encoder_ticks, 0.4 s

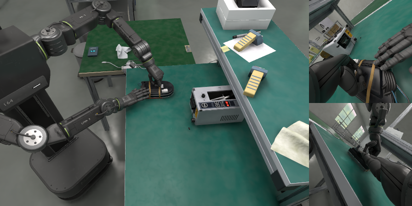R joints 55 -19 -94 64 30 -18 29, 367 372 -7, 11 48 -87, 19 85 49, 25, tips 47 87 63, 22 121 81, 3 130 85, -15 122 82, -33 104 71. L joints 85 105 -105 112 76 -34 13, 395 491 42, 1 -1 -100, -100 0 -1, 0, tips 14 -29 90, 16 -45 91, 6 -38 52, -9 -36 47, -18 -35 42. Torso joints 606. Camera 875 -66 785, -42 48 -77, 76 65 -2
2670,1831,977,2772,2392,1840,2375,25,47,87,63,22,121,81,3,130,85,-15,122,82,-33,104,71,3020,3239,855,3320,2912,1656,2194,0,14,-29,90,16,-45,91,6,-38,52,-9,-36,47,-18,-35,42,606

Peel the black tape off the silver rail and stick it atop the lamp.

2675,1828,972,2767,2401,1837,2374,10,47,87,63,22,117,85,3,125,90,-15,122,82,-33,104,71,3019,3239,859,3320,2917,1650,2191,0,16,-35,87,16,-39,89,6,-38,52,-9,-36,46,-18,-35,42,605
